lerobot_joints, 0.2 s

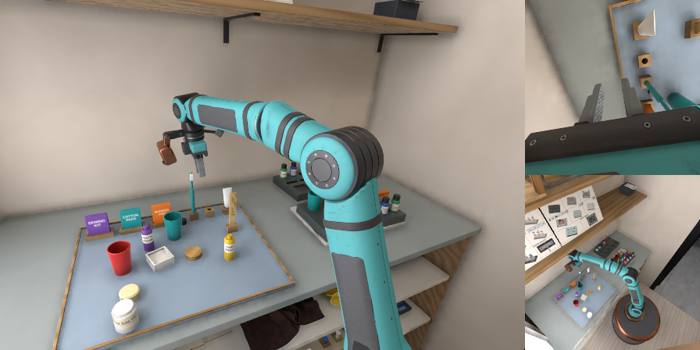R joints -17 17 78 -7 87 -73, 797 204 149, 0 -12 -99, -100 -1 0, 28. Camera -88 405 557, 81 -41 -42, -43 -90 5
{"j1.pos": -17.4, "j2.pos": 16.9, "j3.pos": 77.9, "j4.pos": -6.6, "j5.pos": 86.8, "j6.pos": -72.6, "grip.pos": 25}

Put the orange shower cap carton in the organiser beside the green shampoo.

{"j1.pos": -22.9, "j2.pos": 16.6, "j3.pos": 79.3, "j4.pos": -6.7, "j5.pos": 86.8, "j6.pos": -66.5, "grip.pos": 25}
